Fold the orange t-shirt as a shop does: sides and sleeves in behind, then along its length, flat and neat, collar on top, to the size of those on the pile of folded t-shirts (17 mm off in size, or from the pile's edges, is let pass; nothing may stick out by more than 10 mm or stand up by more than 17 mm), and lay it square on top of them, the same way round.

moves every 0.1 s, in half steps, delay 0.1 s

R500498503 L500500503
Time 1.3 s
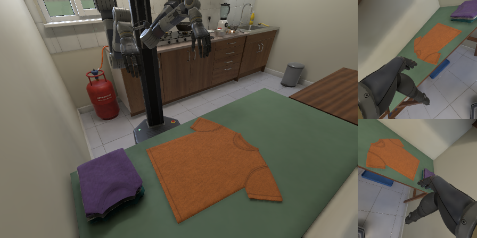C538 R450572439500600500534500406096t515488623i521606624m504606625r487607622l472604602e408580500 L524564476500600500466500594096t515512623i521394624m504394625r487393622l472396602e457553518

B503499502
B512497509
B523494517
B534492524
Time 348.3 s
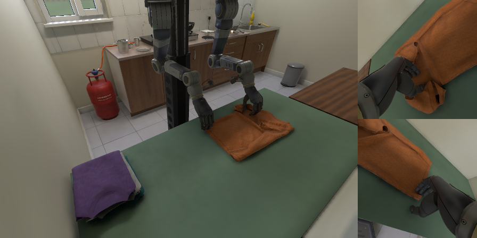C538 R532635414500600500550500413045t515517624i521577625m504577625r487577622l472580609e472586499 L596634440497600505450494587032t515477624i521430625m504429625r488429622l473427609e563595534

L498498506t500504500i500496500r500496500l500497500
L496498507t500504500i500496500m500496500r500496500l500496500
L496500507t500504500i500497500m500497500
L495500506497500500500t500504500i500496500m500496500r500496500l500496500
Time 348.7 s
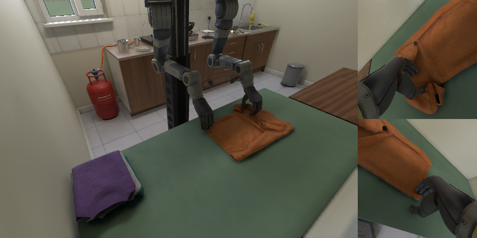C538 R532635414500600500550500413045t515517624i521577625m504577625r487577622l472580609e472586499 L595634441498600504450495587041t515481624i521425626m504425625r488424622l473422609e562594535

L495498506t501504500m500497500l500497500
L496498507t501505500i500496500m500495500r500496500l500496500
L498500506i500497500l500497500
L498500506t500504500i500495500m500495500r500495500l500496500
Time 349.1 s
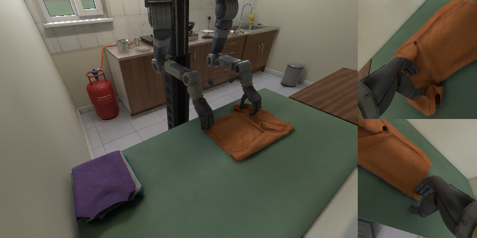C538 R532635414500600500550500413045t515517624i521577625m504577625r487577622l472580609e472586499 L595634442498600503450496587051t515486624i521420626m504420625r488420622l472418609e561594537

L496498507t500503500m500497500l500497500
L495498506499500499500t500505500i500495500m500496500r500495500l501498500
L495498506i500497500l500497500
Lt500505500i500496500m500495500r500496500l500495499
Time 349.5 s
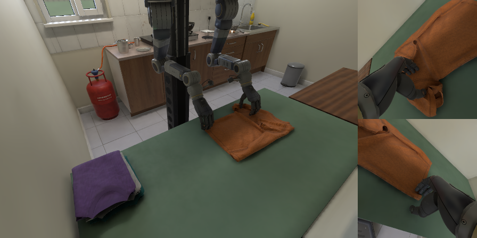C538 R532635414500600500550500413045t515517624i521577625m504577625r487577622l472580609e472586499 L594634443498600503450497587060t515491624i521415626m504415625r488415622l472413609e561594538

L496500507l500498500
L496500507t500504500i500495500m500495500r500495500l500497499
L496500507t500503500m500497500l500497499
L495500506t500505500i500495500m500496500r500495500l500495498
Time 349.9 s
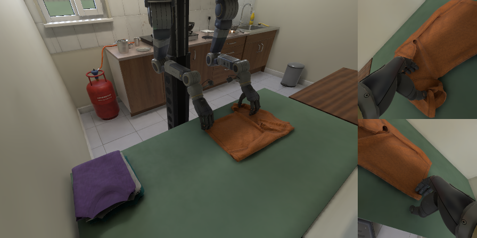C538 R532635414500600500550500413045t515517624i521577625m504577625r487577622l472580609e472586499 L594634444498600503450497587070t515496624i521410626m504410625r488410622l472409609e560593540

L496498504
L496498504499500499500t500505500i500496500m500496500r500496499l500496498
L496500507i500497500m500496500
L496500507t500504500i500496500m500495500r500496500l500496498
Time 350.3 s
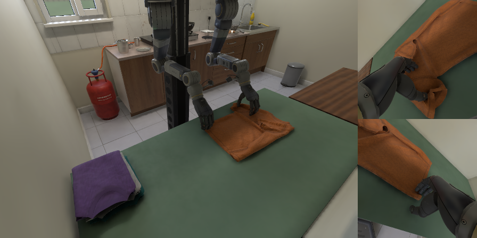C538 R532635414500600500550500413045t515517624i521577625m504577625r487577622l472580609e472586499 L593634445499600502450497587080t515501624i521405626m504406625r487405622l472405607e560593541

L496498504t500503500i500497500r500496500l499495498
L496498504t500504500i500496500m500496500r500496500l499494497
L495500506t500504500m500496500r500497500
L496500507t500504500i500497500m500496500r500496500l500496498
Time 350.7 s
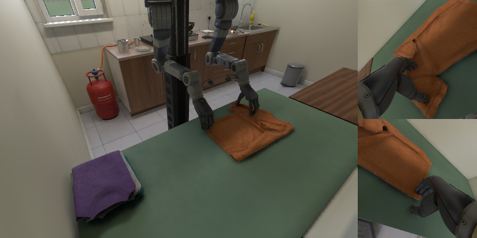C538 R532635414500600500550500413045t515517624i521577625m504577625r487577622l472580609e472586499 L592634446499600502450498587091t515506624i521400626m504400625r487400621l472401605e559593542

L496498507t500503499i500497499m500496500r500496500l500495497
L498498506t500503499i500497499m500496500r500496500l499495497
L496500504t500503499r500497500
Li500497499
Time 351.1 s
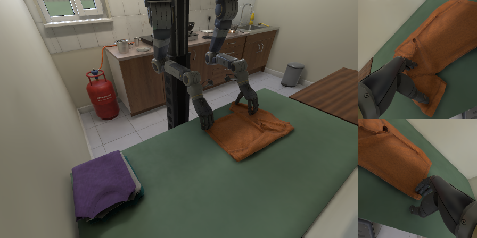C538 R532635414500600500550500413045t515517624i521577625m504577625r487577622l472580609e472586499 L592634447499600502450498587096t515510623i521397625m504395625r487395622l473399604e559592544

hold
hold
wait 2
L499494501i500501500r500501500
L499490501t500498501i500502501m500502500r500502500l500498499
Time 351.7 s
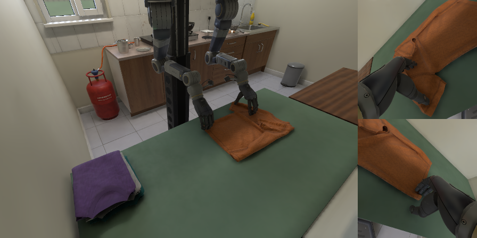C538 R532635414500600500550500413045t515517624i521577625m504577625r487577622l472580609e472586499 L591634447499600502450497587096t515512623i521394624m504394625r487393622l472399604e558592544

L497484503499498499500r500502500
L499480504499496499500t500496501i500503501m500504500r500504500l499500500
L498480506500496500500l500501500
L495480506500494500500t500494501i500505501m500503500r500504500l500503501
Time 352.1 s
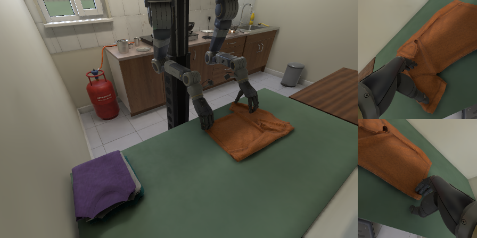C538 R532635414500600500550500413045t515517624i521577625m504577625r487577622l472580609e472586499 L591631448499600501449498586096t515509624i521397625m504397625r487397622l472399604e558592544

L492484509500486500500t500495500i500505500m500505500r500505500l501500500
L488488513499480499500t500495500i500504500m500509500r500505500l500502502
L483492519499476499500t500496500i500503500m500505500r500505500l500506503
L479492521499476499500t500495500i500508500m500507500r500509500l500508504
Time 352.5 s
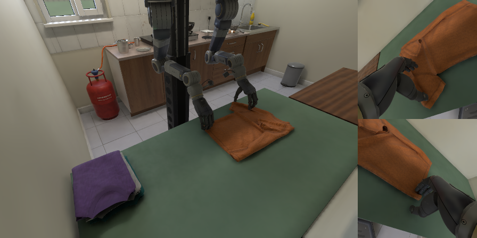C538 R532635414500600500550500413045t515517624i521577625m504577625r487577622l472580609e472586499 L589628450500600501439499579083t515502624i521403626m504405625r487403622l472400605e558592546

L479494521499476499500t500495500i500510500r500505500l500505502
L480496522500478500500t500492500i500510500m500508500r500508500l500505501
L479500524500478500500t500498500i500499500m500501500r500505500l500504501
L479502524500480500500t500491500i500501500m500503500r500506500l500505501
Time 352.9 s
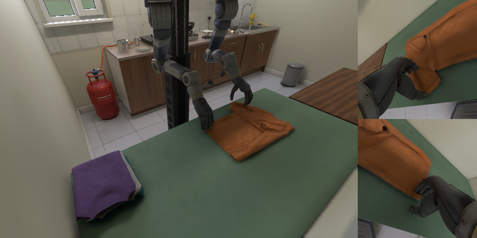C538 R532635414500600500550500413045t515517624i521577625m504577625r487577622l472580609e472586499 L585627455500600500426500567067t515495624i521414626m504412625r487412622l473411609e558590549

L480504522500482500500t500494500i500506500m500507500r500505500l500506500
L481506521500482500500t500489500i500510500m500512500r500509500l500509500
L485508516500484500500t500489500i500510500m500512500r500510500l500505500
L494510510500486500500t500497500i500500499m500501500r500505500l500503500
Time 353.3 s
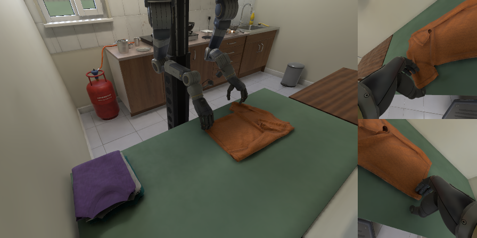C538 R532635414500600500550500413045t515517624i521577625m504577625r487577622l472580609e472586499 L581628459500600499417500555050t515486625i521420626m504421626r487421622l472419609e557589552

L498516506503490500500t501490498i500505499m500502499r500505500l500505500
L499518501501494501500t500497500i500505500m500505500r500504500
L499514501500496500500t500497500i500505500m500505500r500504500l500505500
L499510501t499499501i500504500m500504500
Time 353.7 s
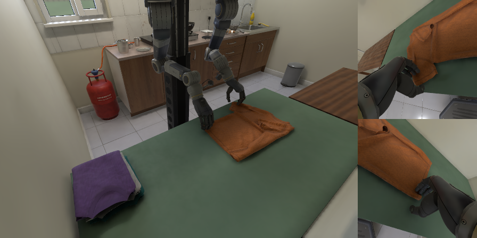C538 R532635414500600500550500413045t515517624i521577625m504577625r487577622l472580609e472586499 L580631460500600500413500549037t515478624i521426625m504426625r488427622l472425609e557589552

Lt500495500m500501500r500504500l500504500
Lt500499500m500502500r500501500l500501500
Lt500493499i500504500m500503500r500505500l500505500
L500500500t500502500i500500501m500501500r500498500l500499500
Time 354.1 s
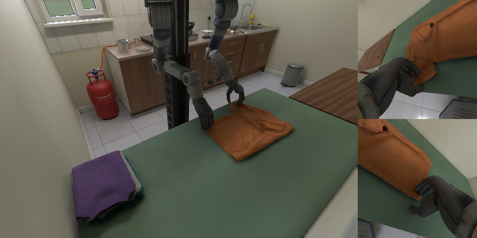C538 R532635414500600500550500413045t515517624i521577625m504577625r487577622l472580609e472586499 L580632460500600500413500549031t515476624i521429625m504429625r488430622l472428609e557589552

L500504500i500499500l500498500
L499510501
L499510501
L499506501
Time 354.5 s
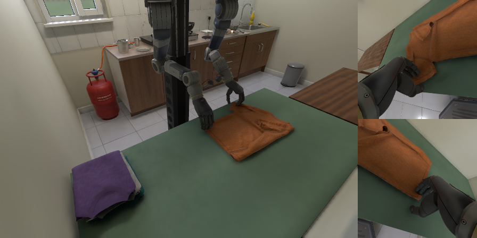C538 R532635414500600500550500413045t515517624i521577625m504577625r487577622l472580609e472586499 L580634460500600500413500549032t515477624i521429625m504430625r487429622l472427609e557589552

hold
hold
hold
L499502501499500499500
R499502501499500499500 L499506501498500496500
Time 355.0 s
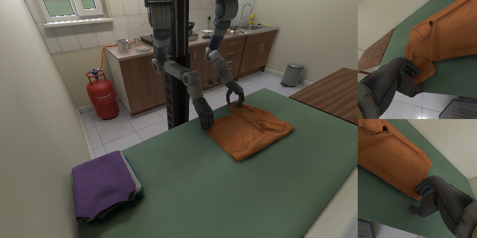C538 R532635414500600500550500413045t515517624i521577625m504577625r487577622l472580609e472586499 L580634460500600500413500549033t515477624i521429625m504430625r487429622l472427609e557589552

R499504501497500497500 L499508501498500496500
L499506501
L499504501
R500502500 L500504500
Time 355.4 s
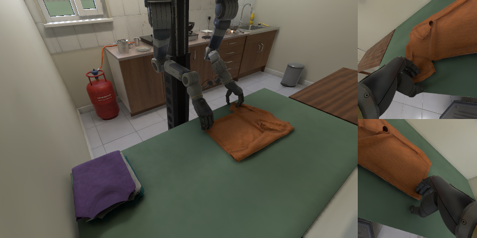C538 R532635414501600499550498413045t515517624i521577625m504577625r487577622l472580609e472586500 L580636460502600499413503549032t515477624i521429625m504430625r487429622l472427609e557589553

hold
R500502500 Lm500499500
hold
R500502500
R500504500 Lm500499501
Rm500501501 Li500500501
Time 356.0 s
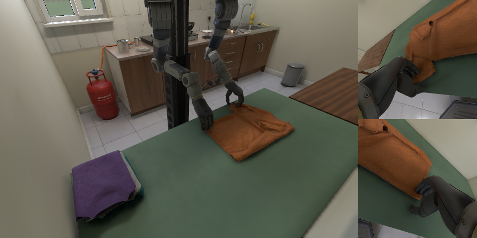C538 R532636414501600498550498413045t515517624i521577625m504576625r487577622l472580609e472586500 L580636460502600499413503549033t515477624i521429625m504429625r487429622l472427609e557589553

hold
Rt501500500
Li500499500
hold
Rm500502501
Rt500503500i500499500m500500501r500494500l500494500 Lt500498500i500502500m500501500r500507500l500506500
R501504499501502501500t501509499i500496500m500498500 Lt500493499i500505499m500502500l500507500
Rt501515498i500493499m500496499l500495500 L503506500t501487497i500508498m500503499
R501504499501500501500t501521495i500489498m500494498r500497500l500497500 L503504500t502481495i500512497m500506498r500503500
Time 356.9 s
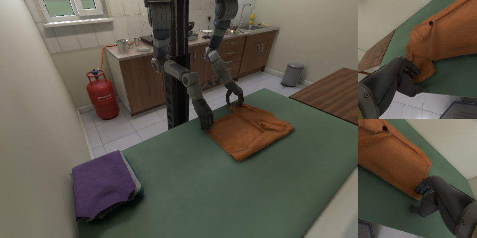C538 R532636414501600498549498413040t515520624i521575625m504575625r487573622l472575609e472586499 L580636460503600499413503549030t515475624i521431626m504430625r487434622l472432609e557589553

R501502499t499498501i500498501m500498501r500499500l500499500 Lt501487496r500502500l500502500
R501502499t499496502i500500501m500500501r500497500l500497500 L500502500t501488496i499508498m500505499r500502500l500502500
Rt500501500i500498500m500498500r500496500l500496500 L500502500499498501500t500492498i499506499m500505500r500503500l500503500
R501504499t500498501i500501501m500501501r500497500 L501504499
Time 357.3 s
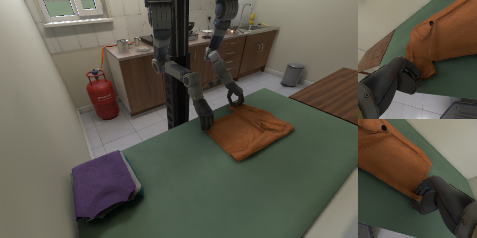C538 R533636413501600498549498413026t515528624i521568625m504571625r487570622l472572609e472586498 L581636460502600499413503549004t517457619i521442623m504435623r488437622l472435609e557589553

R501504496t500503499i500498500m500499500r500497500l500496500 L501504499500500500500t501494499i500506499m500505500r500503500l500503500
R501504496t500497501i500499501m500499501r500499500l500499500 L500504500i500507498m501505499r500504500l500504500
R501504496t500501501i500498501m500497501r500497500l500498500 L500504500t501493497i500508498m501505499r500504500
Rt500500501m500497501 Lt500493498r500503500l501503500
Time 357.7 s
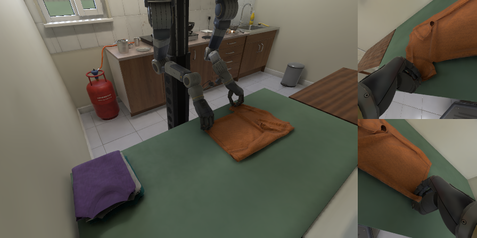C538 R533636412501600498549498413022t515530623i521565625m504569624r487566622l472568609e472587497 L582636460502600498413503549000t517456620i520443624m504440624r487441622l472439609e557589553

R503504497t500503500i500497500m500496500r500496500l500496500 L503504500t501491497i500508498m500503500r500502500l501502500
Ri500498500m500496500 Lt501490496i500509497r500502500l500502500
R500504497t500504500i500497500m500496500r500496500l500495500 L503504500t501489496i500509497m500503500r500502500l500502500
R500504497m500496500 L504504498r500502500l500502500
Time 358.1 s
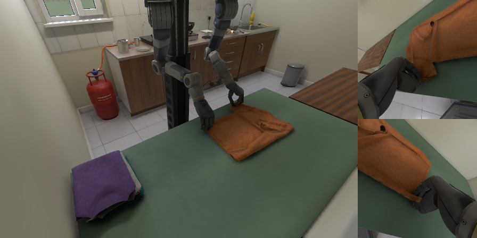C538 R534636411501600498549498413016t515531624i521561625m504564625r487562622l472564609e473587496 L582636460502600498413503549000t516457621i521444624m504443623r487444622l473442609e557589553

R503506497t500503500i500496500m500496500r500496500l501496500 Lt501488495i499510497m500503499r500502500l500502500
R503506497t500504500m500496500 Lt501487495m500503499r500502500l500502500
Rt500504500i500496500m500496500r500495500l500494500 L504504498
R501506499t500505500i500496500m500496500r500494500 Li500511496m500503499l500501500
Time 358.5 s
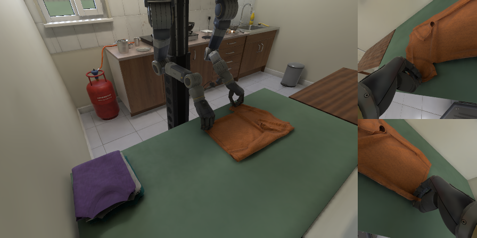C538 R534636411501600498549498413009t515534624i521557625m504560625r487558622l473560609e473588495 L582636459502600498413503549000t516457621i521445625m504445623r487447622l472445609e557589552

R501506499t500506499i500496500m500496500r500494500l500494500 Lt501486494r500501500l500501500
Rt500506500i500495500m500496501r500494500l500494500 Lr500501500
R499506501t500506500i500495500m500496501r500494500l500494500 Lr500501500
Rt500507500i500494499m500495500 L501504499
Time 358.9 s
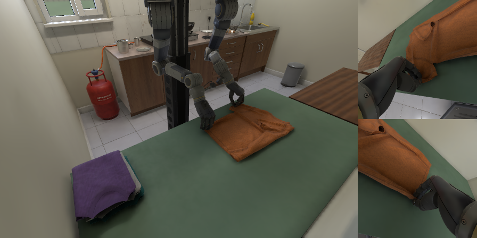C538 R535636410501600498549498413002t515538625i521553626m504556625r487551622l472553610e473588494 L583636459502600498413503549000t516457622i521445625m504446623r487448622l472446609e557589552

Rt500503499m500494500 Lm500503499l500501500
Ri500496499m500494500 Lt502486494
Rt500512496i499493497m500497498
R497508503t501522493i499490496m501496497
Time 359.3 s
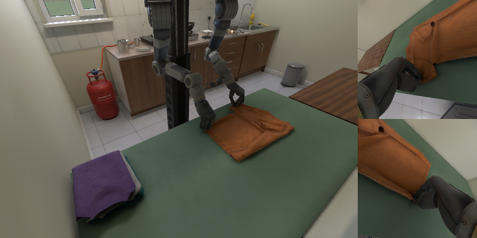C538 R535635410501600498549498413000t515536626i521551626m504552626r487547622l472549610e473588494 L583636459502600498413503549000t515457622i522446624m504446623r487448622l472447609e557589552

Rt503530488i498486494m501495496 Lt502485494r500501500
Rt503530488i498486494m501494497
Rt503530488 Li499510496
Li499511496
Lm500503499
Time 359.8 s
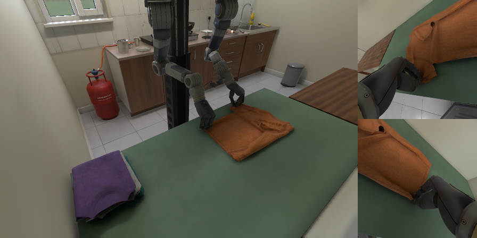C538 R535636410501600499549498413000t515538626i521550625m504552625r487547622l472549610e473588494 L583636459502600498413503549000t515456622i522446625m504446623r487449622l472447609e557589552

hold
R500504500 L500502500i498511496l500501500
R500502500 L499498499501502501500t502485494r500501500
R500498500501500501500 L501492499501504501500m500504499
R500492500 L501484499501504501500t503484493
R500488497501500501500 L501476499503506503500i499512495r500501500l501501500
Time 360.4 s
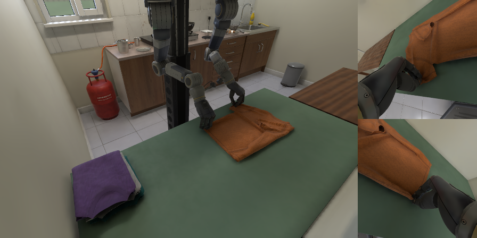C538 R535635410500600499549499413000t515538626i522550625m504552626r487547622l472549610e473589494 L583635459502600499413502550000t515456622i521446625m504446624r487450622l472448609e557589552

R500484497503500500500 L503472497503508503500
R501484499503500500500 L501474496501508501500
R501486499 L502474494501508501500
R500486497503500503500 L504474493502508504500
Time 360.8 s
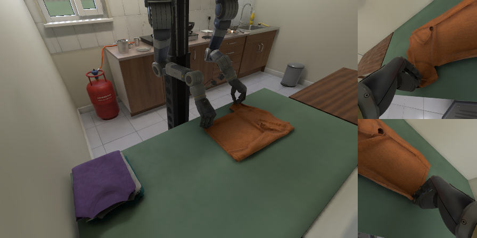C538 R535632410500600501549501413000t515538626i522550625m504552626r487547622l472549610e473589492 L583630458500600501416500554000t514456622i520446625m504447624r487451622l473449609e557590551

R500488497 L505474494502508504500
R501488499503500503500 L507474493501510501500
R501488499504500501500 L506474490501510501500
R500490497 L506478490502508504500
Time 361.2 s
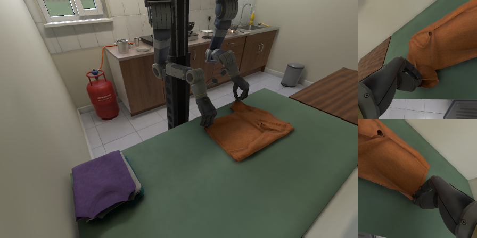C538 R535630409498600503549504413000t515538626i522550625m504552626r487547622l472549610e474591489 L585624456498600502420497560000t514456622i520446625m504447624r487451622l473449609e558591548

R500492497501500501500 L505482491502506504500
L504486493501504501500
R499496499 L504490496
L501496499500502500500
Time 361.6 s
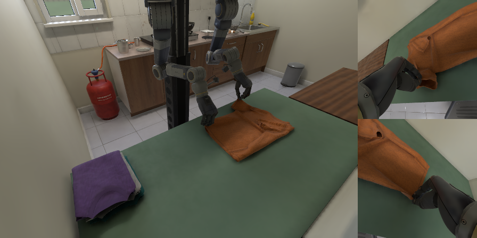C538 R535628408497600505549506413000t515538626i522550625m504552626r487547622l472549610e474591487 L586620454496600504423494564000t514456622i520446625m504447624r487451622l473449609e559592543

R499498501
hold
hold
hold
R500498500501500501500 L501496499500502500500
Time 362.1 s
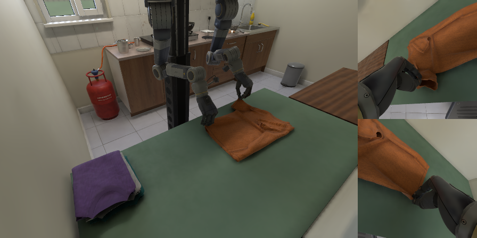C538 R535628408497600505549506413000t515538626i522550625m504552626r487547622l472549610e474592486 L586620454496600504424494564000t514456622i520446625m504447624r487451622l473449609e560593543

R501498499 L502492494
R503496497 L506486490501504501500
R502494494 L506482487501508501500
R504494493503500500500 L510480482501508501500
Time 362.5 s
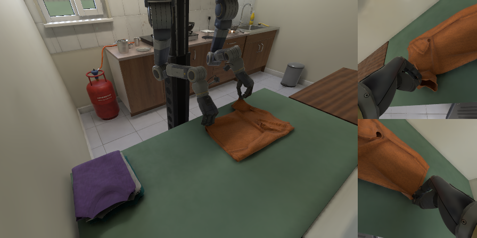C538 R536628408496600505549507413000t515538626i522550625m504552626r487547622l472549610e474592485 L587618452495600504425494566000t514456622i520446625m504447624r487451622l473449609e561593540

R504494493 L513478479503510503500
R505494491501500501500 L516478476503510503500
R505494491501500501500 L516480476503510503500
R505496491501500501500 L514486475501510501500
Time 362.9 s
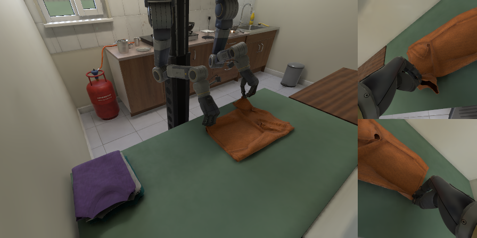C538 R537626406496600507549508413000t515538626i522550625m504552626r487547622l472549610e475593480 L590613447494600507430491571000t514456622i520446625m504447624r487451622l473449609e564595532

R505496491501500501500 L514488475500510503500
R506496490503500500500 L515490474503510503500
R506498490504500501500 L517492472504510504500
R508500488 L518494471504510504500
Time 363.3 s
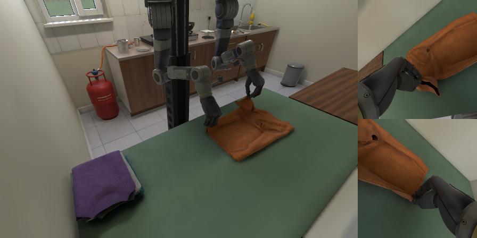C538 R538626403495600509549510413000t515538626i522550625m504552626r487547622l472549610e476594475 L593611441493599509436488576000t514456622i520446625m504447624r487451622l473449609e568595524

R508498488501498501500 L518494471503510503500
R506498490503500503500 L517494472503510503500
R506498490 L517496472504510504500
R508498488501500501500 L517498472504510504500
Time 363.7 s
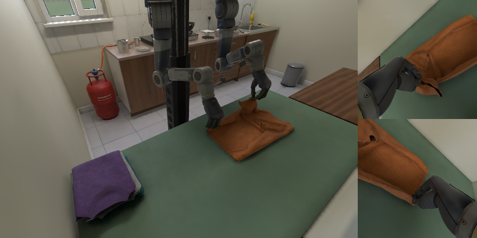C538 R540626400493599511549513414000t515538626i522550625m504552626r487547622l472549610e477595469 L597610435491599513443484580000t514456622i520446625m504447624r487451622l473449609e573594515

R508500488504500501500 L518498473503510503500
R506500490504500501500 L518500473503510503500
R506500490503500503500 L517504472506510502500
R506502490503500503500 L515510474506508502500
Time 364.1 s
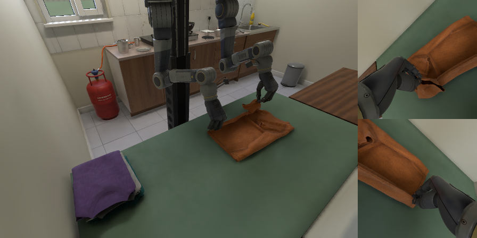C538 R542626398492599514549516414000t515538626i522550625m504552626r487547622l472549610e477595463 L601610428489598517450480584000t514456622i520446625m504447624r487451622l473449609e577592507

R506504490504500501500 L515514474506508502500
R506504490504500501500 L515518474504508504500
R506504490503500503500 L514518475503508503500
R505506491503500503500 L514520475504508501500
